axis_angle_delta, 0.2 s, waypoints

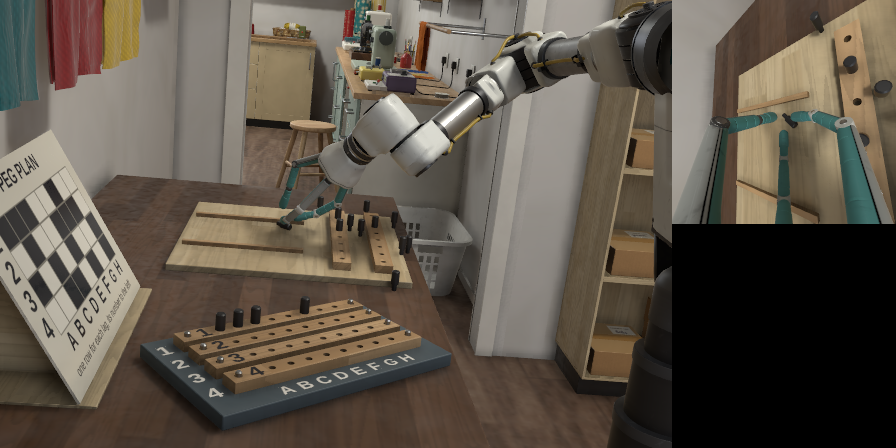R 574 -466 46, 55 -43 -71, -55 45 -70, 25, tips 0 -19 200, 17 9 199, -17 9 199. Base. Camera 471 1026 453, 1 -96 -27, -100 -3 9

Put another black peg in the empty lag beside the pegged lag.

position: 0.0 0.0 -1.3; rotation: -0.66 0.22 0.72 0.8; thumb: 0.0 0.0 0.0; index: 0.0 0.0 0.0; middle: 0.0 0.0 0.0
base: 0.0 0.0 0.0
